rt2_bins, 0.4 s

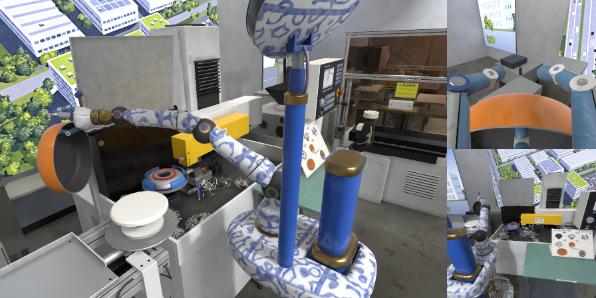R 783 426 689, 75 66 0, 58 -65 -50, 48, tips 0 -32 146, 28 16 146, -27 16 146. Base. Camera -345 787 947, 59 -71 -38, -78 -63 -4

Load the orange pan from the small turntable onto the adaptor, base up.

0 128 128 128 128 128 128 196 128 128 128 128 128 128 128 128 129 138 126 128
